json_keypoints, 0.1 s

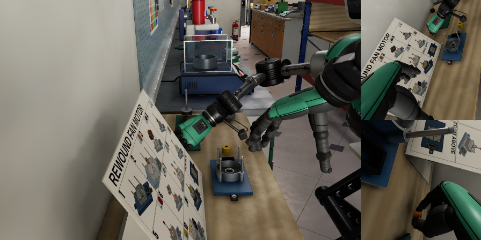R 612 -115 886, 60 -35 -72, 51 86 0, 4, tips 16 32 125, 16 59 126, 7 44 67, -10 41 60, -21 40 54. L 400 282 1094, 1 -1 -100, -71 71 -1, 96, tips 15 12 123, 21 -106 124, 4 -106 125, -13 -107 122, -28 -104 102. Base. Camera 573 762 1363, 3 -92 -39, -100 -2 -3
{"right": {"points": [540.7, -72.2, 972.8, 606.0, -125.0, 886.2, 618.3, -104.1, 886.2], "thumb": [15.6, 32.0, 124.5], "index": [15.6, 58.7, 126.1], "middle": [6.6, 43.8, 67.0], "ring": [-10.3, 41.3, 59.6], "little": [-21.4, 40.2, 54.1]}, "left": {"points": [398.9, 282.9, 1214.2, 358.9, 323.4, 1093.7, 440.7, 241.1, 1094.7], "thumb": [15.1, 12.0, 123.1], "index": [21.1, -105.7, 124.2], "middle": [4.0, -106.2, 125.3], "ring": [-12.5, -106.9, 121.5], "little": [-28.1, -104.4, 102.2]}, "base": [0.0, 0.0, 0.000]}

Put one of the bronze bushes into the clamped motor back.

{"right": {"points": [538.6, -72.4, 971.3, 607.2, -123.8, 886.7, 617.2, -106.5, 886.7], "thumb": [16.2, 37.1, 123.4], "index": [16.4, 53.4, 124.7], "middle": [6.6, 43.8, 66.5], "ring": [-10.5, 41.4, 59.5], "little": [-20.9, 40.1, 54.1]}, "left": {"points": [398.9, 282.8, 1214.2, 359.0, 323.3, 1093.7, 440.8, 241.0, 1094.8]}, "base": [0.1, -0.1, 0.000]}
